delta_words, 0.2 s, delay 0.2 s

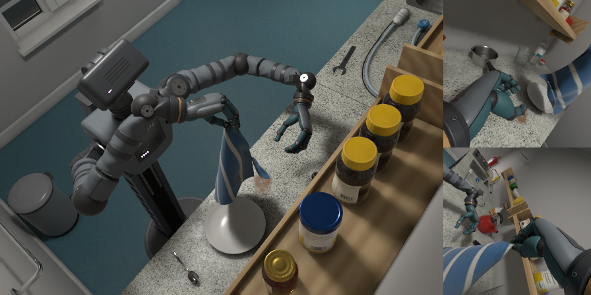R -82 777 601, 53 83 -18, 78 -40 49, 0, tips 14 45 124, 22 50 126, 4 44 124, -13 47 121, -28 49 110. L 53 1055 725, -74 46 -49, -56 0 83, 36, tips 15 -21 124, 21 -73 125, 4 -73 125, -12 -73 121, -27 -75 109. Camera 2136, -11 82 56, 99 14 0

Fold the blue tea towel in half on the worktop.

R left 2 near 2 tipaway 1 ccw 1t506535480i496478489m502492496r500500500l500500500 L right 1 close 1t500500500i500500500m500499500r500500501l500500500
